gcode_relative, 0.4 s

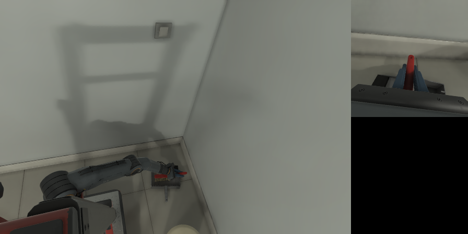R 351 -792 49, -10 -80 -59, -99 12 0, 22. Camera -305 -261 1786, 57 -29 -77, -28 -95 15

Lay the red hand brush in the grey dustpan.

G91 G1 X0.0 Y0.0 Z0.0 A0.0 B0.0 C0.0 S53.8
